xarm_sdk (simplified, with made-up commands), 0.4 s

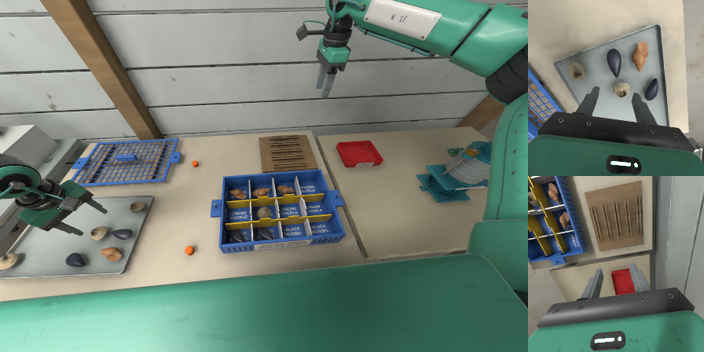R 677 -245 303, 1 0 -100, 100 1 1, 50. L 380 470 103, 1 0 -100, -86 52 0, 62. Base. Camera 127 -6 578, 61 -6 -79, -9 -100 0
right.set_servo_cartesian([677.0, -245.4, 302.9, 179.6, -0.1, 90.3])
right.set_gripper_position(385)
left.set_servo_cartesian([379.5, 470.0, 103.1, -179.8, 0.2, -121.2])
left.set_gripper_position(477)
base.move(0.0, 0.0, 0.0)

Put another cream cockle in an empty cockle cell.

right.set_servo_cartesian([677.3, -245.5, 302.7, 179.6, -0.1, 90.4])
left.set_servo_cartesian([375.5, 499.4, 71.2, -179.9, 0.5, -121.2])
